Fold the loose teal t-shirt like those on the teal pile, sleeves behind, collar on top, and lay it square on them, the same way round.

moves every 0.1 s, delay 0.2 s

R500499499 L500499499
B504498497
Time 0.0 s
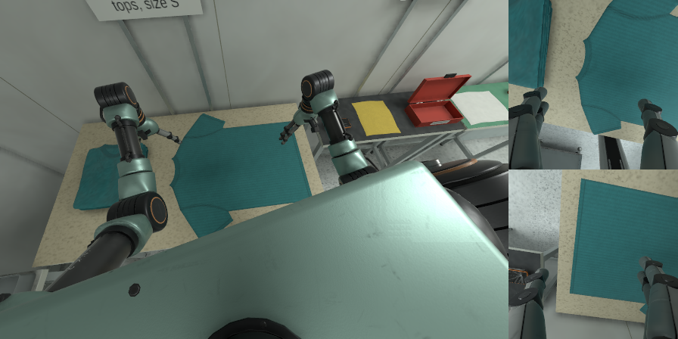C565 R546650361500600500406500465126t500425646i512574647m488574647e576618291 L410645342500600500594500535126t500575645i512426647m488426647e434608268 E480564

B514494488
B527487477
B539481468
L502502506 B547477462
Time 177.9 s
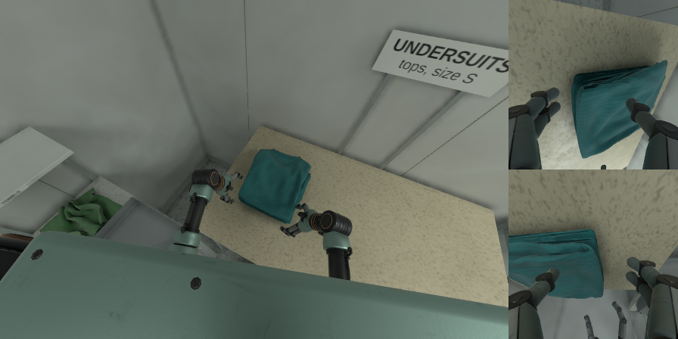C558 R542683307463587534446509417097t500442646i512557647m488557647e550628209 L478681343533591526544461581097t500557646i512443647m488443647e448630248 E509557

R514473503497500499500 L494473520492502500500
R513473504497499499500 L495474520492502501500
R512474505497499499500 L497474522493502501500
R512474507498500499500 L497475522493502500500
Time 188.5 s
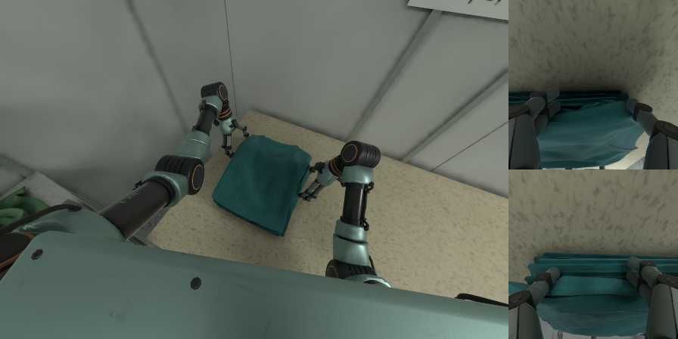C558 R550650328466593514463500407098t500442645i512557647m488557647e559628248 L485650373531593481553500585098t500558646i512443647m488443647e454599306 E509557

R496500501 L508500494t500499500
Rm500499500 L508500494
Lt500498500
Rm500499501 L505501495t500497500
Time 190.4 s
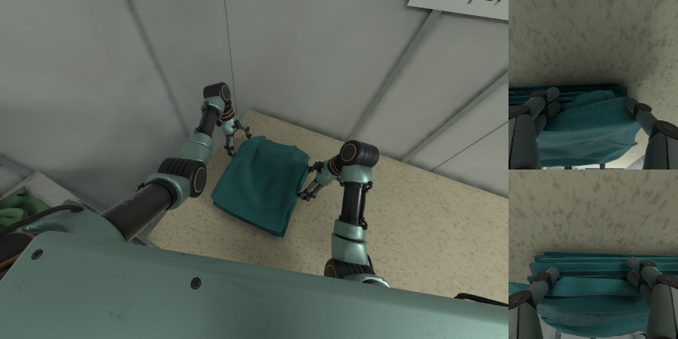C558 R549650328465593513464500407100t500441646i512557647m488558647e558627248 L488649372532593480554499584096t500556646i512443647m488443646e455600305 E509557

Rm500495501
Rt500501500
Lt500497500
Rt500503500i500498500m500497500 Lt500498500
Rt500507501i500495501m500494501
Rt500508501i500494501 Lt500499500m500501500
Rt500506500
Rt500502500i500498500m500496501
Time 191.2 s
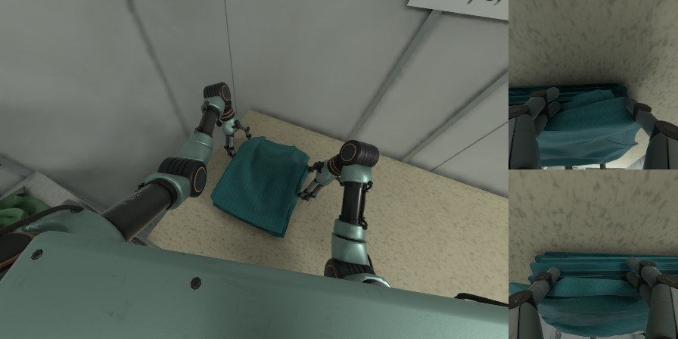C558 R549650329465593513464500407095t500444646i512555647m488557647e558627249 L488649372532593480554500584096t500556646i512443647m488443647e456600305 E509557

Rt500499499i500500499m500497500 Lt500499500
Rt500495499i500503499m500499500 L500501498
Rt500496499m500498500 Lt500500501
Rt500498500i500501500m500497500
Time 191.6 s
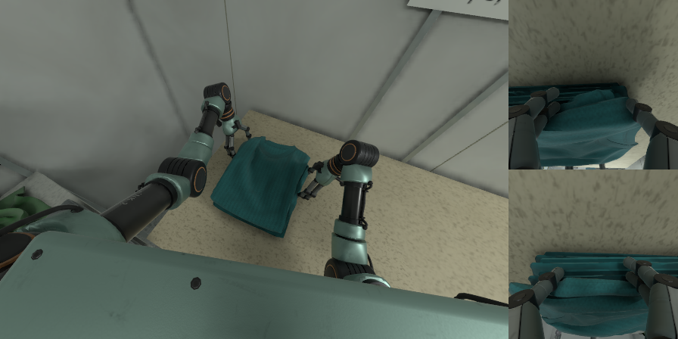C558 R549650329465593513464500407090t500447646i512552647m488556647e558627249 L488649372532593480554500584097t500557645i512443647m488443646e456600305 E509557

hold
Lt500499500
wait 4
Lm500501501
hold
hold
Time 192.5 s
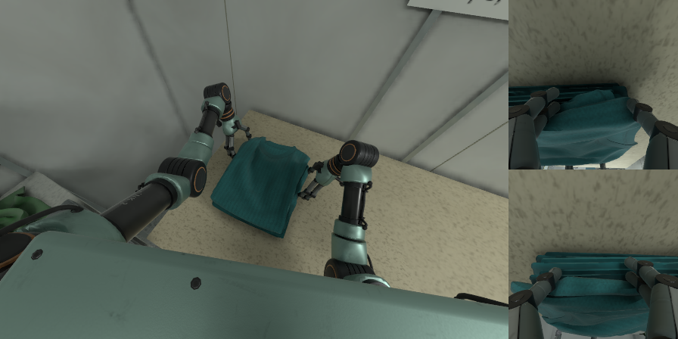C558 R549650329465593513464500407093t500445646i512553647m488556646e558627249 L488649372532593480554500584098t500558646i512443647m488443647e456600305 E509557

hold
Lt500499500
Lm500502500
hold
hold
hold
Lm500502500
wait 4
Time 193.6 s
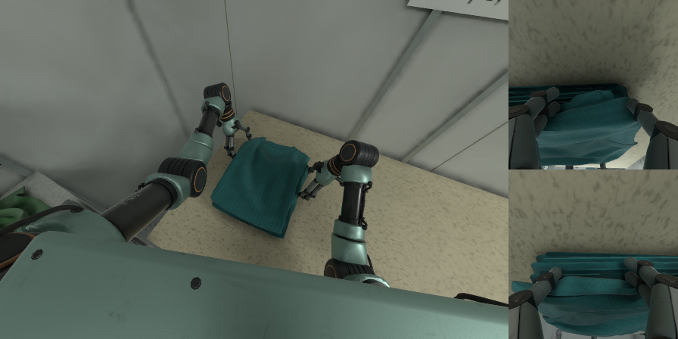C558 R549650329465593514463500407092t500445646i512553647m488555646e558627248 L488650372532593480554500584098t500558645i512443647m488443646e456600305 E509557

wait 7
Lm500501501
R501499499 L499500500
R503500497 L496500501
R507499495 L491500504m500501500
R511498494t500501500 L486499507t500499500
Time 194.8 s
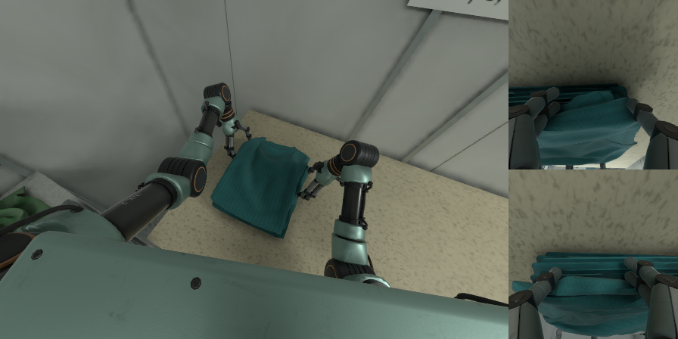C558 R550650328465593514463500407092t500445646i512553647m488554647e559627248 L486650372532593480554500584097t500558645i512443647m488444647e455600305 E509557

R513496493501500500500t500499500i500503500m500502500 L483497509m500499499
R512493493503501499500t500497500i500504500m500503500 L482495509t500501500
R511489495505502498500 L482491508t500501500
R509485497506502497500 L484488506
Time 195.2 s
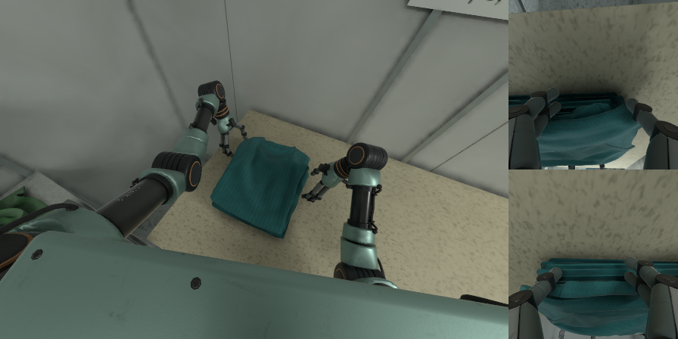C558 R555648326466593516463502407094t500444646i512555647m488555647e565628245 L480649376532593480554500584097t500557645i512443647m488444647e451596308 E509557

R507484499506502497500 L486484505
R505484501506502497500 L490482503
R503485502506502497500 L492481502
R501489502505502497500 L495485500
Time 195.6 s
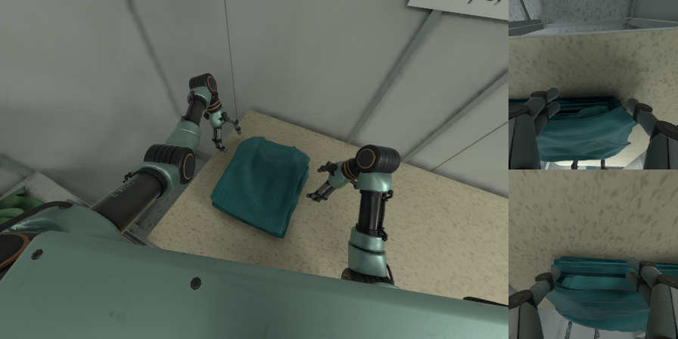C558 R558641326471592526460513409098t500442646i512557647m488556647e568628243 L474642379532593480554500584098t500558645i512443647m488443646e448593311 E509557

R500493501503501498500 L498490499
R500496500 L499495498
hold
L500499499
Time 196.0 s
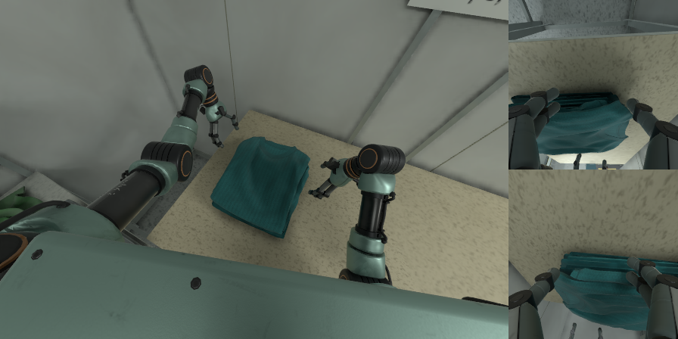C558 R559639327473592530459517410098t500442646i512557647m488556647e566629243 L473639379532593480554500584098t500558645i512443647m488443646e448592311 E509557

hold
R500499499
R500498499 L500498498
R500495499e502496501 L500495498e501495501
R500490499e501491500 L500490498e501489501
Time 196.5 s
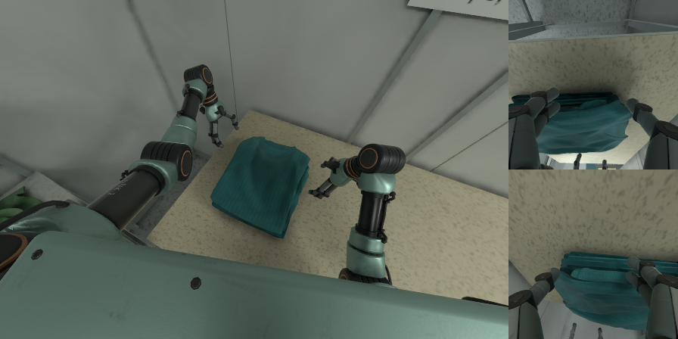C558 R559639327473592530459517410098t500442646i512557647m488556647e566629243 L473639379532593480554500584098t500558645i512443647m488443646e447592311 E509557

R500485499e501485500 L500484499e501482501
R500480499e501481500 L500480498e501478501
R500476499e501478502 L500475498e501476501
R500471499e501477504 L500471498e501474502
